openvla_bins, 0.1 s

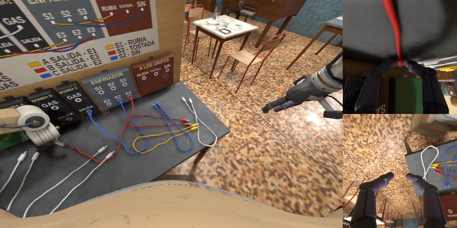R 366 -15 413, -3 41 91, -99 14 -10, 27, tips 0 -22 146, 0 22 146. L -618 143 578, -66 30 69, -24 79 -57, 9, tips 0 15 146, 0 -12 146. Base. Head 0 54. Camera 567, 0 -59 -81

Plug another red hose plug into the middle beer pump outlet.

128 128 128 128 128 128 55 128 128 128 128 128 128 128 124 122 128 129 129 0 128 129 129 128 127 129 128 128 128 128 128
